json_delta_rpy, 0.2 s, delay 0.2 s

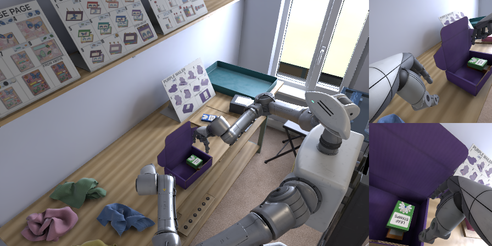R 623 -100 126, 2 1 -100, 95 -32 2, 57, tips 10 1 134, 16 101 136, 7 47 80, -11 43 71. L 631 237 173, -3 -37 -93, -85 50 -18, 17, tips 15 -28 134, 17 -74 135, 7 -47 80, -11 -43 71. Base. Camera 36 859 1172, 46 -64 -62, -82 -58 -1

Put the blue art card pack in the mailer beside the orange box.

{"right": {"position": {"x": 7.4, "y": -51.0, "z": 0.6}, "rotation": {"roll": 0.0, "pitch": 0.2, "yaw": -9.7}, "grip": 0.56}}
